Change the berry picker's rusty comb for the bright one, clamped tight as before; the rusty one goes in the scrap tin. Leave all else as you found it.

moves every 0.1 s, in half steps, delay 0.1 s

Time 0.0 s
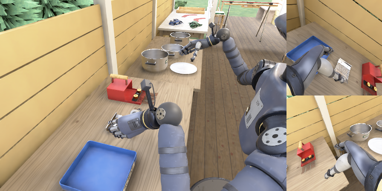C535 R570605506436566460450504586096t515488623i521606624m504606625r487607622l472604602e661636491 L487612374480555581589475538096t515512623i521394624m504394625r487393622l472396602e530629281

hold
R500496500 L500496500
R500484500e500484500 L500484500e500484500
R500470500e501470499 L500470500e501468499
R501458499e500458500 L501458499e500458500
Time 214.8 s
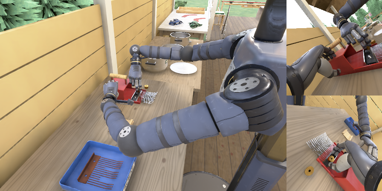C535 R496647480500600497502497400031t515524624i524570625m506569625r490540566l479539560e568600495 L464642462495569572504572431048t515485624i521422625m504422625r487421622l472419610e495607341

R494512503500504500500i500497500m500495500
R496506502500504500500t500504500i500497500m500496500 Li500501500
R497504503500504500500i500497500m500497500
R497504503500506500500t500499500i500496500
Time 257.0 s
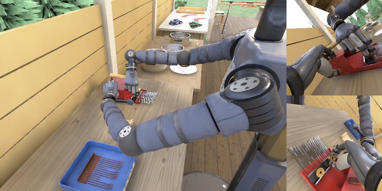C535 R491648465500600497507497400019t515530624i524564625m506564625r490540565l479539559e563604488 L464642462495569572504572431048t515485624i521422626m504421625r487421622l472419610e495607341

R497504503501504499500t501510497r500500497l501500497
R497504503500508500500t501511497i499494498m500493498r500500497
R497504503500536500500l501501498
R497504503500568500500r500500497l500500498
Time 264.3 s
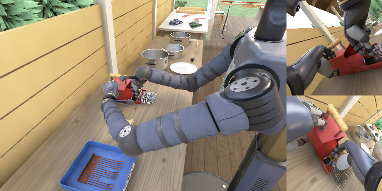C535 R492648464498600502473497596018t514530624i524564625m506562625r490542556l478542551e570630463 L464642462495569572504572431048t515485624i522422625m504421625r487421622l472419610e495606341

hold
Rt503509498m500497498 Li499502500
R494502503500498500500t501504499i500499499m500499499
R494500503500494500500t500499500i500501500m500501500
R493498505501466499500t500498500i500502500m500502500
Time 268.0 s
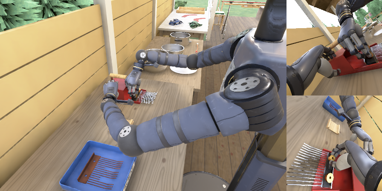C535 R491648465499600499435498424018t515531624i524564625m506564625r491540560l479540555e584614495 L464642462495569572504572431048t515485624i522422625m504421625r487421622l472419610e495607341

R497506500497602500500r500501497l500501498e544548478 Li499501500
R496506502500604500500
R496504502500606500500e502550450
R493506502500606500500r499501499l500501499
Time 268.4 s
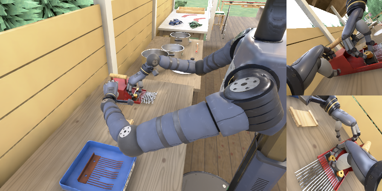C535 R492648464498600499400498492018t515531624i524563625m506564625r490541557l479540552e590624489 L464642462495569572504572431048t515485624i521422625m504421625r487421622l472419610e495607341

R494506503501608499500
R494506503501608499500
R494506503500606497500r500502499l500501499e435518420
R494506503500604497500e428500431
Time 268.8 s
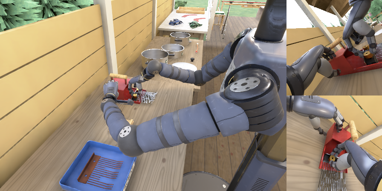C535 R491648464497600501425497566018t514530624i524563625m506563625r490542557l478541552e580631472 L464642462495569572504572431048t515485624i521422625m504421625r487421622l472419610e495607341

R494504503503586497500
R494504503503560497500
R496504504500532497500 Li500502501
hold
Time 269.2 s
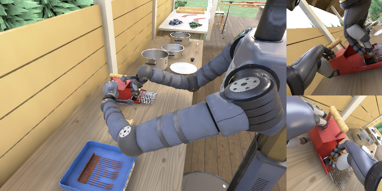C535 R491648464497600502472497596018t513530624i524562625m506563625r490543556l478542551e571630462 L464642462495569572504572431048t515485624i521422625m504421625r487421622l472419610e495607341

R497504503500502497500
hold
Rt503509498i499498500m500496499
R496504504500498497500t501503500i500499500m500498500 Li500501499
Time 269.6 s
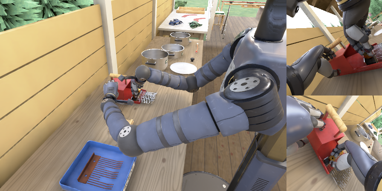C535 R491648464498600502474497596018t514530624i524562625m506563625r490543556l478542551e570630462 L464642462495569572504572431048t515485624i521422626m504421625r487421622l472419610e495607341

R496502504500492497500t500499500i500501500m500501500
R496500504500466500500t500498500i500502500m500502500
R497498503500434500500t500498500i500504500m500504500
R499498504499412499500t500497500i500505500m500505500e557494574 Lm501522494
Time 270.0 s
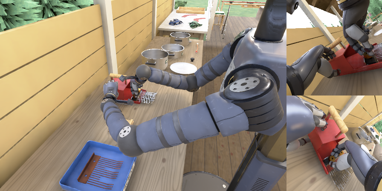C535 R491648464498600502456497590022t514527625i524564625m506565625r490543556l478542551e575631468 L464642462495569572504572431048t515485624i521422625m504421625r487421622l472419610e495607341

R497498503499400499500t500495500i500505500m500505500r500499502l500499501
R497498503499396499500t501496500i500504500r500498506l501497503
R499500501499396499500i500503500m500502500r500498504l501498506
R499502501499394501500r500498507l501499504 Lm500521495
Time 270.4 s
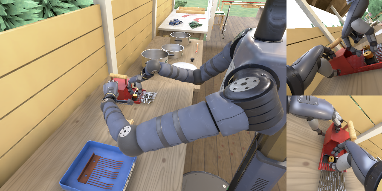C535 R491647465498600501407498537032t514523625i524569625m506570625r490542559l478540553e586626485 L464642462495569572504572431048t515485624i521422625m505422625r487421622l472419610e495607341

R497502503497394500500l500500502
R496502504497396500500r500499504l500500502
R494502503497398500500r500500502
R494500503496418502500
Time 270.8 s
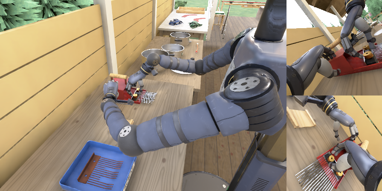C535 R492647464499600500409499460033t515523625i524571625m506571625r490540565l478540557e587616495 L464642462495569572504572431048t515485624i521422625m504422625r487421622l472419610e495607341

R494500503496442502500l500500502
R496502502497468500500 Li500501501
hold
R497502503500498500500
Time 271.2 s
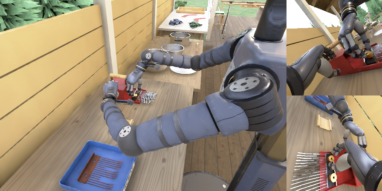C535 R491646464498600498430497429033t515523625i524571625m506571625r490540566l478540559e583613495 L464642462495569572504572431048t515485624i521422626m504422625r487421622l472419610e495607341

Li500501500
hold
R496504502t500504500i500498501m500496500
R496512502499502499500t500506500i500496501m500495500 Li500501499
R496518502500504497500i500495500m500495500
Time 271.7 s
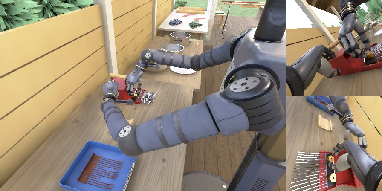C535 R491647464498600498430497429030t515524625i524570626m506569625r490540566l478540559e583614495 L464642462495569572504572431048t515485624i521422626m504422625r487421622l472419610e495607341

R496514502501504499500t500505500i500493500m500495500
R496506502500504500500t500504499i500497499m500498499
R497504503500506500500t501509497i499495498m500496498r500500498l501500499
R497504503500506500500t502515495i499494497m500494497r500500497l501500497
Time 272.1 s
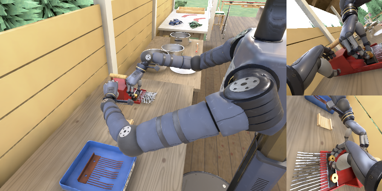C535 R491648464498600498427498431020t515529624i524564625m506564625r490540566l478540559e584614495 L464642462495569572504572431048t515485624i521422625m504422625r487421622l472419610e495607341

R496504502500504500500t502516496i499492498m500493498 Lm501521496
R496502502500508500500r500500497
R496502502499538499500t502509498i499495499m499497499r500500497l501500498
R496504502499572499500l501501498
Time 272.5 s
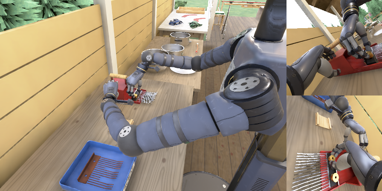C535 R491648465498600499422498438018t514530624i524563625m507563625r490540562l479540556e586615495 L464642462495569572504572431048t515485624i521422625m504422625r487421622l472419610e495607341

R496504502500590500500t503511496m499496498r500500497l500501498
R496504502500594500500t503513496i499494498m500495498l500500498 Li500501501
R494504500500594500500t503515496i499493498r500501497l500500498e495546452
R494504500500594500500l500501498 Lm500521495
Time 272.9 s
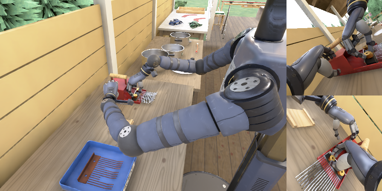C535 R491649464498600499400498499017t513531624i524563625m506563624r490540559l479540553e589623489 L464642462494569572504572431048t515485624i521422626m504421626r487421622l472419610e495607341

R493504502500584500500t505516496i499492498m500493498l500501498
R494504503501572499500i499493498r499501499
R494504503501562499500t508516495l500501499
R496506502501554499500t508515496i499495499m500494498r500501499 Li500501499
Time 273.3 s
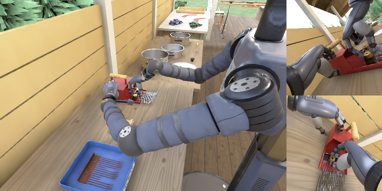C535 R491648464497600501417497555016t511531624i524562625m506562625r490541557l478541551e583629478 L464642462495569572504572431048t515485624i521422626m503421626r487421622l472419610e495607341

R496506502501548499500t509513497i499496499m500495498r500501499 Lm501521494
R494506503501544499500t509511497i499497499m499496498r500502499
R493506502500542497500t509509497i499498499
R493506502499538499500t509508498m499497499 Li500501500
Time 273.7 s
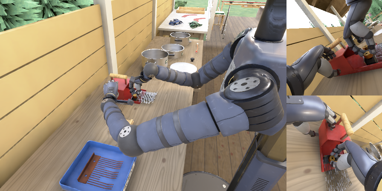C535 R491648464497600502441497580017t511530624i524562625m506562624r490543556l478542551e577631470 L464642462495569572504572431048t515485624i521422625m504422625r487421622l472419610e495607341

R493506502500536500500m500498499
R494508503501534499500t504505499i499499500m501499500r500499502l501499501e476496478
R496508504500532497500r500499503l501498503
R496508504500528497500t503505499m500497499r500499503
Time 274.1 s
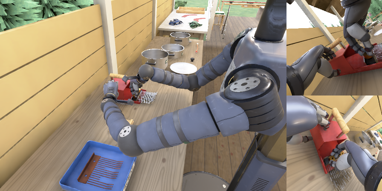C535 R491648464497600502464497593016t515531624i523561625m506563625r490543557l478542552e572630465 L464642462495569572504572431048t515485624i521422625m504422625r487421622l472419610e495607341

R496508502500518497500i500499500r500499503l500499502 Lm501520495
Rl500500502
R496510504m500498499
Rt503505499
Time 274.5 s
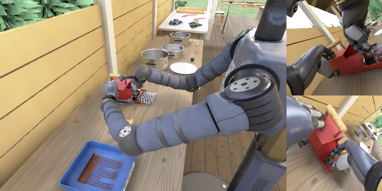C535 R491648464498600503474497596016t515531624i523562625m506562624r490541561l478540555e570630463 L464642462495569572504572431048t515485624i521422625m504422625r487421622l472419610e495607341

Rt502504500
R496508504500498497500t501502500i500499500m500499500
R496506504500492497500t500499500i500501500m500501500
R497504503499466499500t500498499i500503500m500503500 Lm501520495
R497502503499434499500t500497499i500504500m500504500
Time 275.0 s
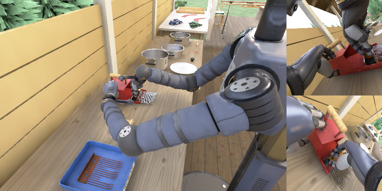C535 R491647464498600502463497593018t515530624i523563625m506563624r490541561l478540555e572630465 L464642462495569572504572431048t515485624i521422625m504422625r487421622l472419610e495607341

R499500504500412500500t500496500i500505500m500505500e558494573
R499498504500400500500t500495501i500506501m500505501r500500502l500500501 Li500501501
R497498503499396499500t500496501m500505501r500499503l500500502
R497500503499396499500i500503500
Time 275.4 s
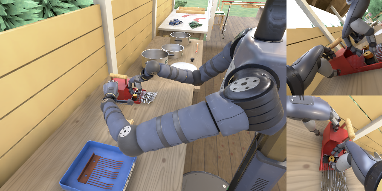C535 R491647464498600501411498545029t515525624i523569626m506569625r490541562l478540556e584627481 L464642462495569572504572431048t515485624i521422626m504422625r487421622l472419610e495607341

R496502504500396500500t500498500r500499503l500500502
R496502504499394501500r500500502
R496502504497394500500r500500502 Li500501499
R495502506497398500500
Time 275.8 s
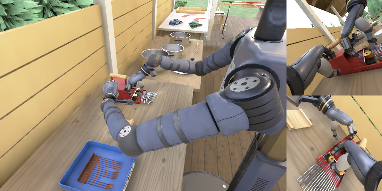C535 R492647464498600500405498468032t515523624i523570625m506571625r490540565l478540558e589618494 L464642462495569572504572431048t515485624i521422626m504422625r487421622l472419610e495607341

R495500506497418500500l501499501
R494502503497442500500
R496502502497468500500
hold
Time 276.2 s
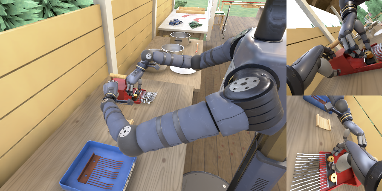C535 R491647464498600498430497429033t515523624i523570625m506571625r490540566l479539559e583613496 L464642462495569572504572431048t515485624i521422625m504422625r487421622l472419610e495607341

Rl500500501
hold
Rt500503500i500498500m500497500
R496512502500502500500t500504500i500496500m500495500
R496518502501504499500t500504500m500495500
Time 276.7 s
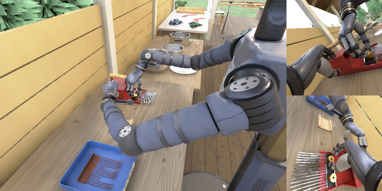C535 R491647464498600498430497429030t515524624i523569625m506569625r490540566l479539560e583613496 L464642462495569572504572431048t515485624i521422625m504422625r487421622l472419610e495607341

R497516503501504499500t500504500i500496500m500495500
R497508503500506500500t500503500i500496500m500496500
Rt500501500i500496500
R496504502500504500500t501504499i500499500m500498499l500500499
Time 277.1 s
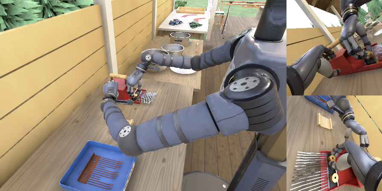C535 R491649464498600498427498432021t515528624i523564625m506564626r490540566l479539560e584614495 L464642462495569572504572431048t515485624i521422625m504422625r487421622l472419610e495607341

R496504502499506499500t501511497i500497499m500495498r500500497l500500497 Li500502500
R497504503499510499500t502516495i499495498m500493497l501500497
R497504503500538500500r500500497
R496504502501572499500t502516496i499494498m500492497r500500497l501501498
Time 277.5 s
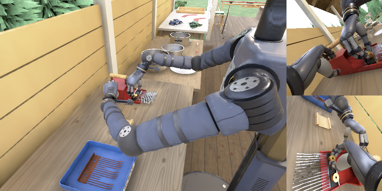C535 R491649464498600498422498438018t515530624i523563625m506563625r490540563l479539557e587615495 L464642462495569572504572431048t515485624i521422625m504422625r487421622l472419610e495607341

R496504502500590500500l500500498e525534482 Li500501500m500519495
R496504502500594500500t505515496r500500497l500500498
R496502502500584500500t508514496i499493498m499492497r500500497l500500498
R496502499500572500500
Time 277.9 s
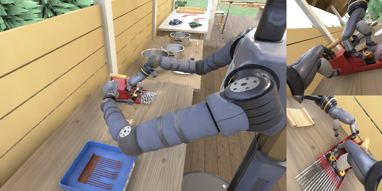C535 R491649465497600500400497499016t510532623i524563625m507562625r490540560l479540555e590622490 L464642462495569572504572431048t515485624i521422625m504422625r487421622l472419610e495607341

R496502499499560499500t511513496r500501497l500501498 Lm501519496
R494502497499554499500
R494502497500548500500
R494502497501544499500t513513496i497492497m500498499r499501499l500501498
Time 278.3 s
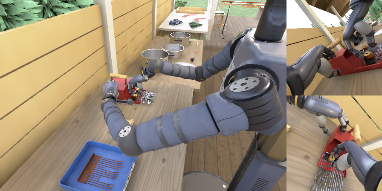C535 R491649465497600501409497542013t510533623i525563625m506557623r490541557l479541552e586627482 L464642462495569572504572431048t515485624i521422625m504422625r487421622l472419610e495607341

R493502496500540497500m500502501
R491502495499536499500t511511497i498493498m500500501r500501499
R491502495500534500500t512511497m500499500r500502499
R491502498500532500500t506513497m500497500 Lm501518497
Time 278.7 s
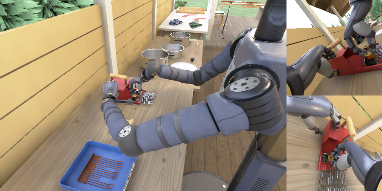C535 R492649465497600502426497567011t510533623i523562624m506556623r490542556l478542551e581630476 L464642462494569572504572431048t515485624i521422625m504422625r487421622l472419610e495607341

R491504498499530499500t506511497i500494499m500499500
R490504496499528499500t505509498i500496499
R490504496499516499500t506506499i500497500m500502501
Rt507504500i500498500
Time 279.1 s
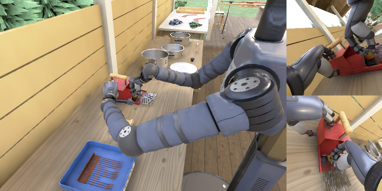C535 R492649465497600502442497581008t508534622i523561624m506555623r490543556l478542551e578631471 L464642461494569572504572431048t515485624i521422625m504422625r487421622l472419610e495607341

R490502499499500499500t507502500i500499500m500503501r500499501l501500501
Rt507502501m500503502r500499503l501499502
R491504498t507502501r500498502l501499503
Rt508500501i500501500m501505502r500499504l501499503
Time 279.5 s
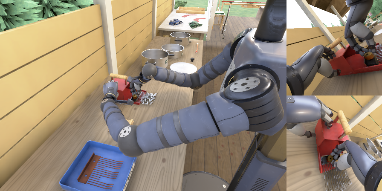C535 R492649465498600502443497582011t508533623i524561625m506556623r490542558l479541552e577631471 L464642461494569572504572431048t515485624i521422625m504422625r487421622l472419610e495607341

R491504498499496499500t508494501i500506501m501510502r500499504l500499504
Rt507490501i500509501m501514502l500499502
R492502500499496499500t508491500i500508500m500514501l501498503 Li500500501
R494496503500500497500t504495500m500511501r500500502l500499503 Lm500518497
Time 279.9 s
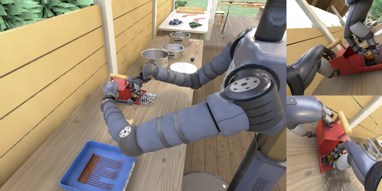C535 R491648464497600502442497581027t513525625i524568626m507565625r490541562l479540556e577630471 L464642461494569572504572431048t515485624i521422625m504422625r487421622l472419610e495607341

R496486504 Li500501500
R497472503500498500500t500499500m500501500r500500502
R497464506500492500500t499501500m500498500r500500502l500500501
R499470513499482499500r500500502
